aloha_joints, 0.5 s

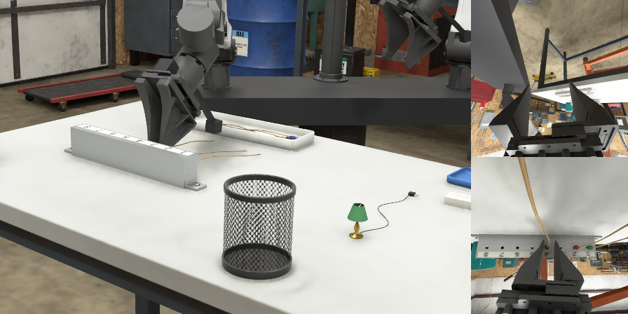R joints -10 47 71 13 114 26, 651 -454 26, 60 -52 -61, 70 71 8, 20. L joints 37 -8 118 43 61 -31, 270 68 109, 4 -62 -78, 97 21 -13, 75. Camera 1857 -494 389, -95 13 -30, 13 99 3
[0.639, -0.144, 2.058, 0.753, 1.071, -0.550, 1.00, -0.170, 0.828, 1.244, 0.229, 1.991, 0.451, 0.26]

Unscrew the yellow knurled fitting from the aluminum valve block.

[0.639, -0.144, 2.058, 0.753, 1.071, -0.550, 1.00, -0.309, 0.719, 1.631, -0.287, 1.585, 0.799, 0.26]
